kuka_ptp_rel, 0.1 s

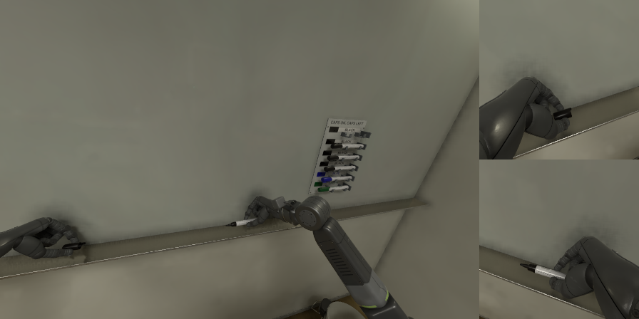R joints 55 39 -16 105 55 -69 36, 629 -209 852, 22 52 -83, 97 -1 25, 4, tips 15 33 124, 16 59 126, 7 44 67, -10 41 59, -21 41 53. L joints 126 67 -119 98 100 -20 33, 635 275 851, 21 -53 -82, -97 1 -26, 6, tips 16 -32 125, 16 -60 125, 6 -44 66, -10 -41 59, -21 -41 53. Torso joints 125. Base. Head -17 6. Camera 224 -27 1233, 89 -29 -35, -28 -96 8

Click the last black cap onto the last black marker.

R: PTP_REL {A1 0.37, A2 -0.25, A3 -0.28, A4 -0.02, A5 -0.08, A6 -0.54, A7 0.50}
R: GRIP(0.0)
L: PTP_REL {A1 1.09, A2 -0.76, A3 -0.87, A4 0.81, A5 -2.51, A6 -0.31, A7 3.59}
L: GRIP(0.0)
